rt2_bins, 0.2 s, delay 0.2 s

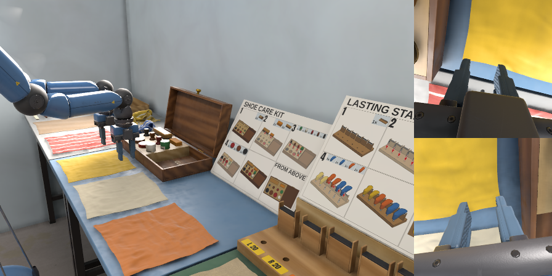R 586 -113 54, -1 0 -100, 100 -5 -1, 37. L 587 98 57, 0 0 -100, -100 -8 0, 37. Base. Camera 134 -1362 548, 52 79 -31, 83 -55 0

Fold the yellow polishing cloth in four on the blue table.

0 129 128 117 130 128 129 155 129 125 117 128 129 125 156 128 128 128
